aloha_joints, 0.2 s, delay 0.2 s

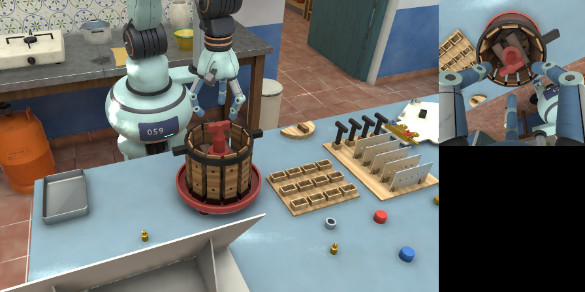R joints -10 10 97 -1 64 163, 450 80 267, 1 0 -100, -88 -47 -1, 70, tips 0 -43 146, 37 22 147, -37 22 147. Torso joints 280. Base. Camera 1129 -180 687, -75 29 -59, 36 93 1
[-0.179, 0.178, 1.700, -0.025, 1.125, 2.838, 0.49, 0.000, -0.043, 0.146, 0.037, 0.022, 0.147, -0.037, 0.022, 0.147, 0.280, 0.000, 0.000, 0.000]

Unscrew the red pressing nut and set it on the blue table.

[-0.185, 0.204, 1.740, -0.026, 1.059, 2.836, 0.49, 0.000, -0.043, 0.146, 0.037, 0.022, 0.147, -0.037, 0.022, 0.147, 0.280, 0.000, 0.000, 0.000]
